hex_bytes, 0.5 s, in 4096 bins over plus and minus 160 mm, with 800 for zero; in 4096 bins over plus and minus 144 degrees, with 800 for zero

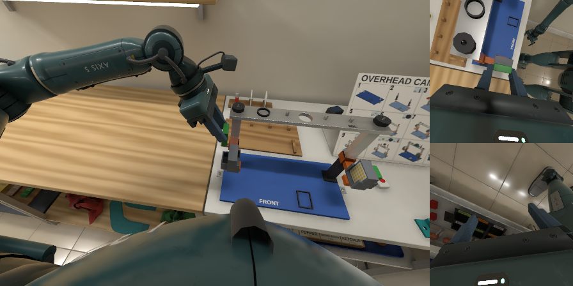R 367 897 -24, 1 100 0, -84 1 -54, 110. L 17 298 302, 49 87 -7, -13 0 -99, 35. Base. Head 9 49. Camera 1327, 0 75 66, 100 0 0

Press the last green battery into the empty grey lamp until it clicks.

8008008008008008000007AE7FE87A7FF805806FFF800800800800800
